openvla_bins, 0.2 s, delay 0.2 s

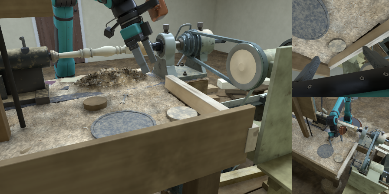R 10 -101 680, 41 87 27, 21 -38 90, 110. Camera 326, -2 -92 -38

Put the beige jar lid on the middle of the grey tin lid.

144 151 126 128 116 121 255
